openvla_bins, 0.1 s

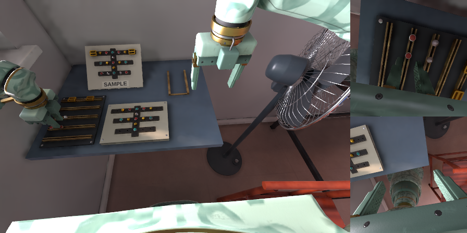R 101 -89 375, 0 56 83, 100 -6 4, 90. L -445 19 532, -15 55 82, -7 -84 54, 22. Base. Camera 505, 0 -55 -83

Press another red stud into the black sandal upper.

128 128 128 128 128 128 208 126 130 131 128 129 128 51 128 128 128
